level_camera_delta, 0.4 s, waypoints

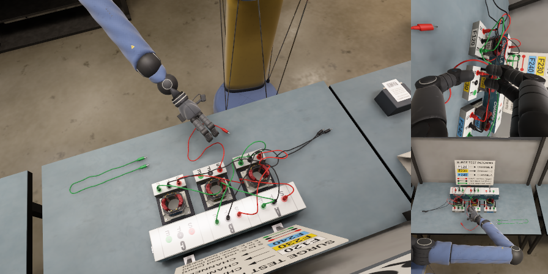R -16 875 452, 60 57 -56, 26 -81 -53, 20, tips 0 -22 159, 15 21 160, -15 21 160. Base. Camera 992, -4 89 46, 100 5 0

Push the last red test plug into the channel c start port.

R522523555481431559501i500501500m500501500 B500500500
